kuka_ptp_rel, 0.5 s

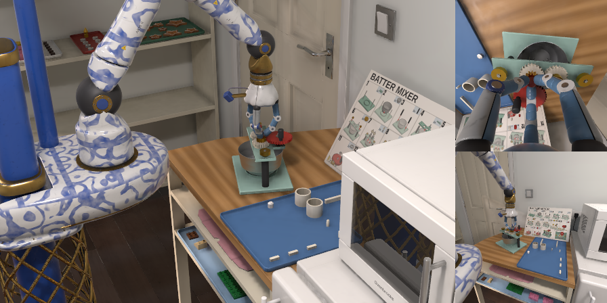R joints 6 26 -1 111 2 44 -54, 483 -48 950, -1 1 -100, 70 72 1, 9, tips 0 -12 146, 12 7 146, -10 6 146. Torso joints 564. Base. Camera -266 -1564 1753, 35 82 -45, 91 -41 -4

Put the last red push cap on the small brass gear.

GRIP(18.3)
SET_thumb({thumb_x 0.0, thumb_y -11.1, thumb_z 3.3})
SET_index({index_x 11.5, index_y 6.0, index_z 4.5})
SET_middle({middle_x -10.7, middle_y 5.8, middle_z 4.5})
